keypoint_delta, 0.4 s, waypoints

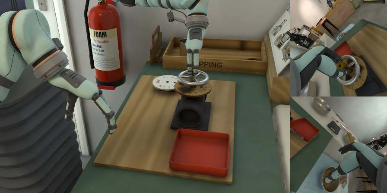R -125 363 526, 0 100 0, 93 0 -38, 81, tips 13 -10 103, 18 89 104, 3 90 105. L 116 420 859, 0 100 1, 8 -1 100, 24, tips 12 -19 104, 18 -54 106, 4 -57 106. Base. Camera 599, -2 51 86, 100 5 0

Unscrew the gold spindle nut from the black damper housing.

R501500500499501499499501499 L502501500480500473521499523t501488498i499506498m500507498 B500500500
